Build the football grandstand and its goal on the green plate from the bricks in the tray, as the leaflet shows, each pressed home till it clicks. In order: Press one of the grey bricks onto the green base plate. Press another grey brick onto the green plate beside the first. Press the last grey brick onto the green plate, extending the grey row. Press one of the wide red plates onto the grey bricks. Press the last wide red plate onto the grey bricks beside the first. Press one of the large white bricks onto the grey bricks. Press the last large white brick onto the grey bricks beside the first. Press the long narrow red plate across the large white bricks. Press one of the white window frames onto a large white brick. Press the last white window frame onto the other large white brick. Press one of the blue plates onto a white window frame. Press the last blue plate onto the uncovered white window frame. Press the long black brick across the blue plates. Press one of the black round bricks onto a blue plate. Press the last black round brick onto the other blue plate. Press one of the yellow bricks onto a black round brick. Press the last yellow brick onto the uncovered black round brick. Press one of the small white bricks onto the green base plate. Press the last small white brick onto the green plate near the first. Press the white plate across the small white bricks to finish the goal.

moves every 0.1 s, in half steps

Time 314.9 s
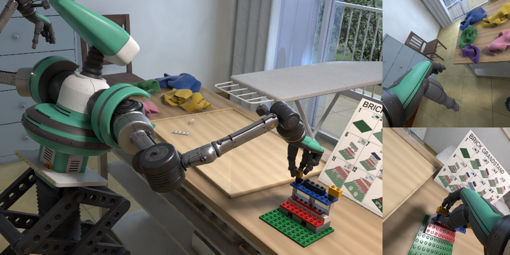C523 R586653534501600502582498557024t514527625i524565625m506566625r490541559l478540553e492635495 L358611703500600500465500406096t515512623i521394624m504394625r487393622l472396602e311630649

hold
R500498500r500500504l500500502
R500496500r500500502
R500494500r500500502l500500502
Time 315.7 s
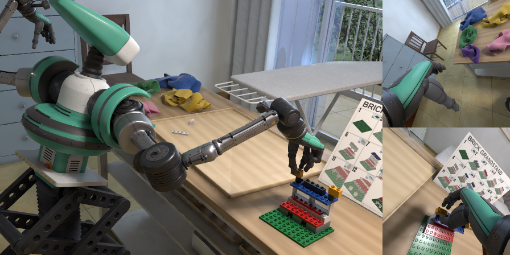C523 R586650534501600502582498557024t515527625i524566625m506566625r490541566l478539559e493634496 L358611703500600500465500406096t515512623i521394624m504394625r487393622l472396602e311630649

R499472498l501500501
R500476500
R500484500
R500492500
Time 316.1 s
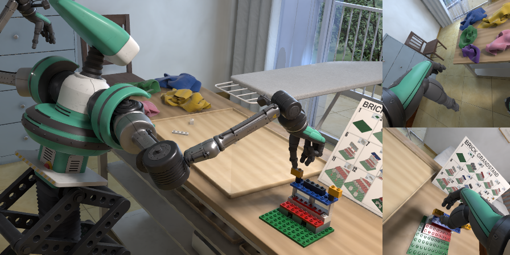C523 R586645534501600502582498557024t515527625i524566625m506566625r490541566l479539559e494633496 L358611703500600500465500406096t515512623i521394624m504394625r487393622l472396602e311630649

hold
hold
Rt500499500i499503500
Rt500491501i498512502m499493496
Rt500477502i496525502m499481478
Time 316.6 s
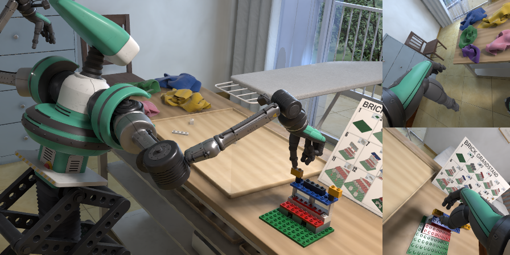C523 R586645534501600502582498557028t515525625i523570626m506565624r490541566l479539560e494633496 L358611703500600500465500406096t515512623i521394624m504394625r487393622l472396602e311630649

Rt500468500i496531500m500479462
Rt501471497i496526496m499486461
Rt501482496m500497476
Ri495506498m501499490
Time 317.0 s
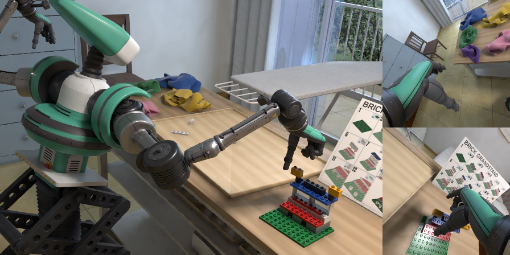C523 R586645534501600502582498557068t515491624i519603624m505543580r490541566l479539560e494633496 L358611703500600500465500406096t515512623i521394624m504394625r487393622l472396602e311630649

Rm501500495
Rm501500496
hold
hold
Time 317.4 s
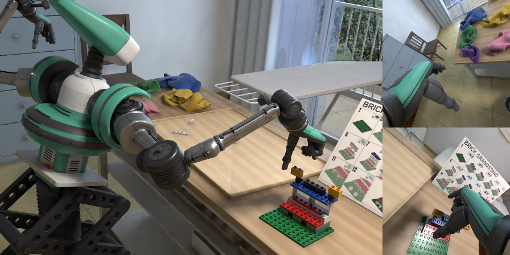C523 R586645534501600502582498557072t515488623i515605624m506544574r490541566l479539560e494633496 L358611703500600500465500406096t515512623i521394624m504394625r487393622l472396602e311630649

hold
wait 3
R494492513500502500500t499512502i500495502
R484484530500504500500t499516501i500489501
R471484554500506500500t500516497i500489501e497504499
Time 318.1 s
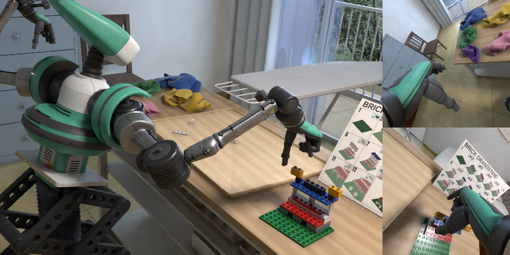C523 R584643538501600502583498555054t515501624i515596626m506544574r490541566l479539560e494633496 L358611703500600500465500406096t515512623i521394624m504394625r487393622l472396602e311630649

R462492573500508500500t500512491i500488496e497506499
R455500588500510500500t501512483i500488488
R451504596500512500500t501509487i501487483
R450508599500512500500t501511491i502490487
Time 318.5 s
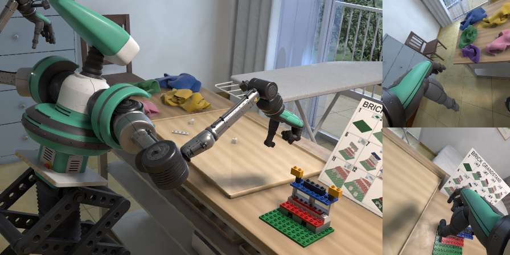C523 R574643557502600502587498548031t516515608i516579611m506544574r490541566l479539560e494633496 L358611703500600500465500406096t515512623i521394624m504394625r487393622l472396602e311630649

R450510599501510502500t501511497i502490494
R449512597501510502500t500505499i500496500e527498513
R451512596500512500500t500503499i500499499m500500499r500500499l500500499
R451514596500512500500t500497500i500498500m500500499r500499500l500499500
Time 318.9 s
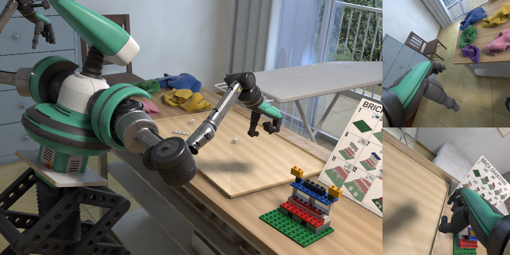C523 R564646577502600501591498541021t516523606i516573608m506544574r490541566l479539559e499632499 L358611703500600500465500406096t515512623i521394624m504394625r487393622l472396602e311630649

R449516597499510503500t501500500i501495500m500499500
R451516596499510503500t500501500m500500501l500500501
R451516596500512500500t500503500i500499500
R451518596500512500500t500503499i500497498m500500499r500501499l500501499
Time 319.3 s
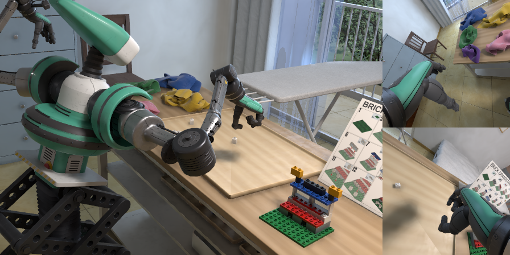C523 R554649597501600501594498534018t517524606i517569608m506544575r490540566l479539560e511629507 L358611703500600500465500406096t515512623i521394624m504394625r487393622l472396602e311630649

R451518596500512500500t500501500i500499499m500500499r500501500l501500500
R451518596500510500500i500498500
R451518596500510500500t500503499i500496499m500500498r500500498l500500499e566492599
R451520596501512502500t500501500i500501500m500500501r500499500l499500500
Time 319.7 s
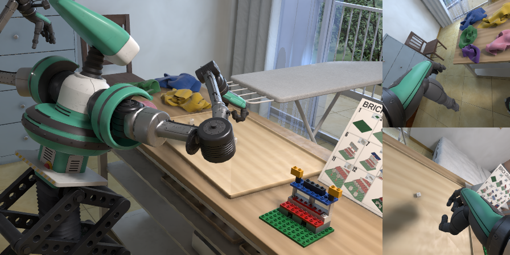C523 R544653618501600500597499526013t517526606i518566607m506543573r490540565l479539559e525628525 L358611703500600500465500406096t515512623i521394624m504394625r487393622l472396602e311630649

R451518596500512500500
R451522596500510500500r500500501l500500501
R451522596500510500500
R451524594501510502500e517486616
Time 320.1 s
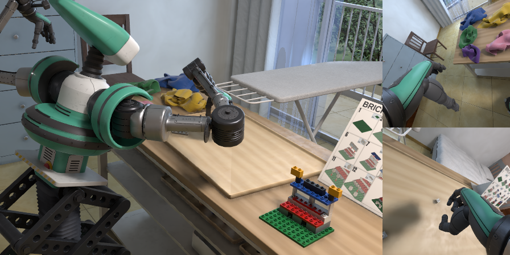C523 R533658638501600500598499518015t517526606i517568607m506543574r490540566l478539560e534628550 L358611703500600500465500406096t515512623i521394624m504394625r487393622l472396602e311630649

R451524594501510502500e503466614
R451524596500512500500e493448610
R451526594500512500500e481448612
R451526594502510499500e470444606
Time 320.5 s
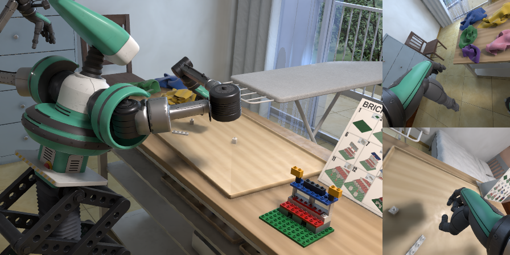C523 R523664658500600500600500510015t517526606i517568607m506543574r490540566l478539560e533619574 L358611703500600500465500406096t515512623i521394624m504394625r487393622l472396602e311630649

R452528593502510499500e463460604
R455528588500510500500e460486601
R457532583501510502500e461510592
R465532569503508501500e464516574
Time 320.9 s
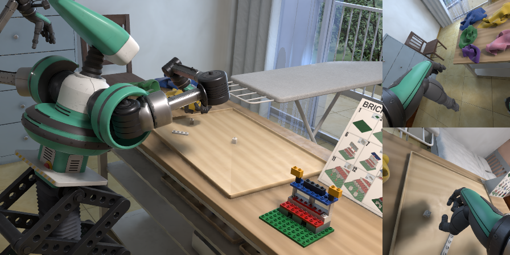C523 R514670676500600500600500502015t517526606i517568607m506543574r490540566l478539560e525615596 L358611703500600500465500406096t515512623i521394624m504394625r487393622l472396602e311630649

R473530551
R484522532500502500500
R491518516500502500500
R498510505
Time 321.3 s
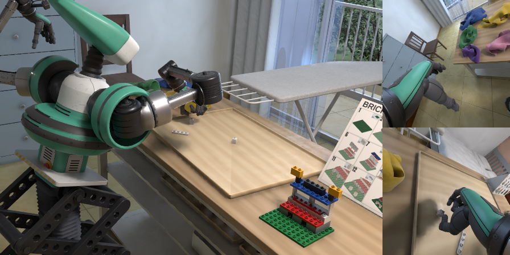C523 R511675682500600499600500500015t517526606i517568607m506543574r490540566l478539560e520618605 L358611703500600500465500406096t515512623i521394624m504394625r487393622l472396602e311630649

R498504501
hold
hold
R499504498501494502500
R497510497501490502500
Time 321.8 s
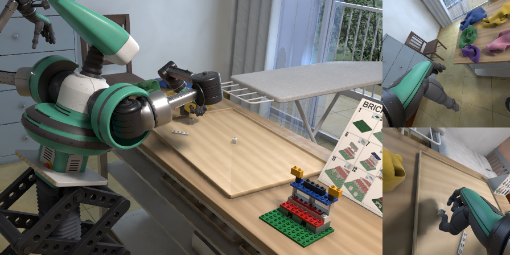C523 R511675682500600500600500502015t517526606i517568607m506543574r490540566l478539560e521618604 L358611703500600500465500406096t515512623i521394624m504394625r487393622l472396602e311630649

R497516497501492502500
R499520498
R502520499
R502518499
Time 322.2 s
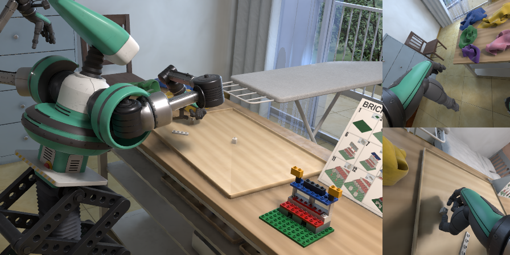C523 R510679682499600500600501505015t517526606i517568607m506543574r490540566l478539560e522620604 L358611703500600500465500406096t515512623i521394624m504394625r487393622l472396602e311630649

R500514500
R499510498
R500506500
R500502500
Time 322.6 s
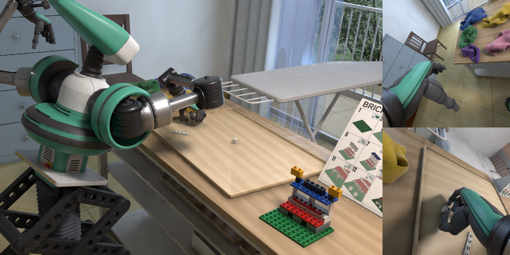C523 R510682682499600500600501505015t517526606i517568607m506543574r490540566l478539560e522621604 L358611703500600500465500406096t515512623i521394624m504394625r487393622l472396602e311630649

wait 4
R500498500
hold
hold
R500498500
hold
Rt500502500i500498500
Rt500505500i500496500
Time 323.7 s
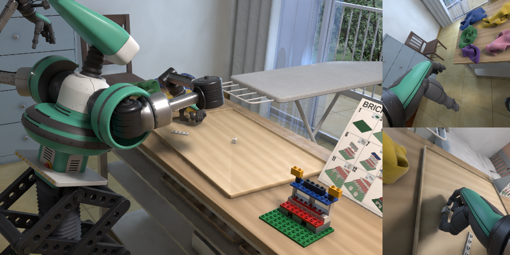C523 R510682682499600500600501505015t517526606i517568607m506543574r490540566l478539560e522621604 L358611703500600500465500406096t515512623i521394624m504394625r487393622l472396602e311630649

Rt501504500
Rt501503500i501496500
Ri500496500
Rt500501500i500496500
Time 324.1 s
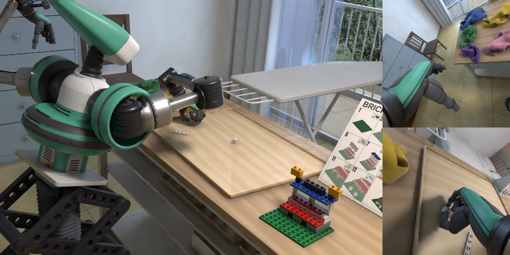C523 R510682682499600500600501505008t518531606i518563607m506543574r490540566l478539560e522621604 L358611703500600500465500406096t515512623i521394624m504394625r487393622l472396602e311630649

Rt500502500i501496500
Rt500503500i501496500
Rt500503500i501495500
Rt500500499i500499499m500500499
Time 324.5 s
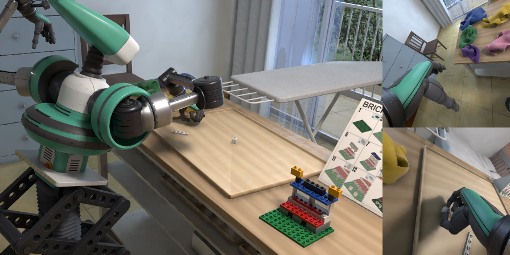C523 R510681682499600500600501505004t518532607i519560608m506543574r490540566l478539560e522621604 L358611703500600500465500406096t515512623i521394624m504394625r487393622l472396602e311630649

Rt500502498i500497498m500500497r500500498l501500498
Rt501505497i501495497r500500497
Rm500500497l501500497
Rt501506498i501494497m500500497r500500497
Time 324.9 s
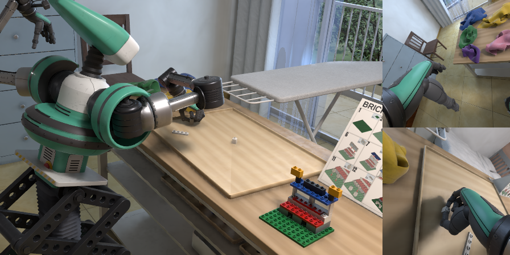C523 R510682682499600500600501505004t518533606i519560608m506543571r490540564l479539558e522621604 L358611703500600500465500406096t515512623i521394624m504394625r487393622l472396602e311630649

Rt500506498m500500497r500500497l501500497
R499496498m500500497r500500497
R499490498m500500497r500500497l500500498
R500482500m500500497r500500497l500500498
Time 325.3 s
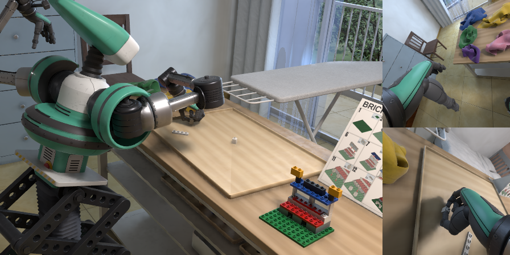C523 R510681682499600500600501505004t518533606i518560608m506544567r491540560l479539555e522621604 L358611703500600500465500406096t515512623i521394624m504394625r487393622l472396602e311630649

R500478500e499486498
R500474500m500500497r499501498l500501498e497482499
R500474500
R500476500
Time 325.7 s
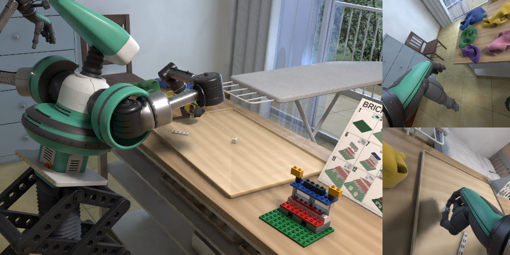C523 R510676682499600500600501505004t518533606i518560608m506544564r490540558l479540552e522618603 L358611703500600500465500406096t515512623i521394624m504394625r487393622l472396602e311630649

R499484498m500501499r500501499l500501499
R500490500
hold
Rr500502499l500501499
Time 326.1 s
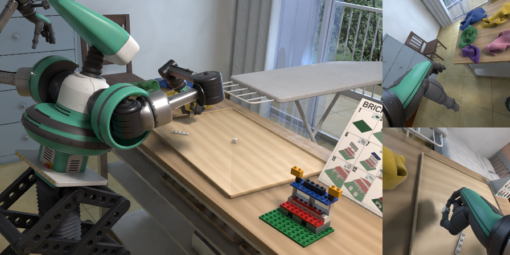C523 R510674682499600500600501505004t518533606i518560608m506544563r490542556l478542551e521617603 L358611703500600500465500406096t515512623i521394624m504394625r487393622l472396602e311630649

hold
R499496498
R501480497
R502460493
R507436480499498498500e507464474
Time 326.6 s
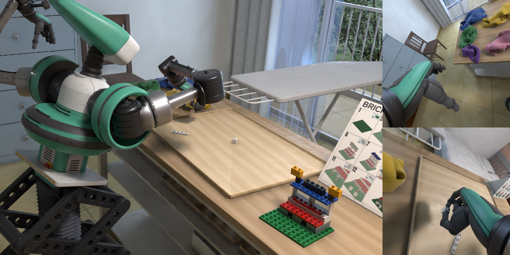C523 R511668681499600500600501505004t518533606i518560608m506544563r490543556l478542551e522616602 L358611703500600500465500406096t515512623i521394624m504394625r487393622l472396602e311630649

R512422463499496498500e509440456
R521418443500494500500e516438436
R527424425500492500500e516436414
R533432412500492500500e519450400
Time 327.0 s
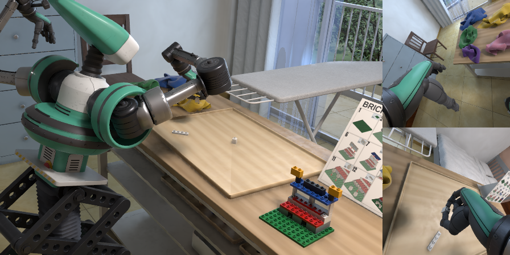C523 R515652668500600501599500510004t518533606i518560608m506544563r490543556l478542551e524603589 L358611703500600500465500406096t515512623i521394624m504394625r487393622l472396602e311630649

R534446405498492501500e524480396
R535452403498490501500e523496393
R537460400498490501500e519506388
R538466398498490501500e514518385
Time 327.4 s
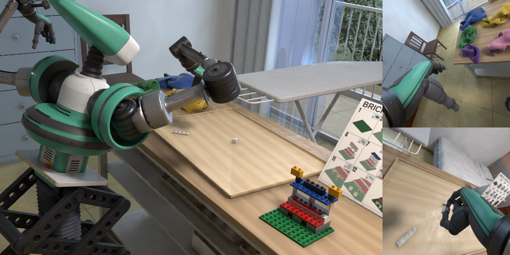C523 R523642648500600501599500517004t518533606i518560608m506544563r490543556l478542551e529601566 L358611703500600500465500406096t515512623i521394624m504394625r487393622l472396602e311630649

R539472395497490499500e506526386
R541476394497490499500e497532381
R541480394498490501500
R539482395498490501500
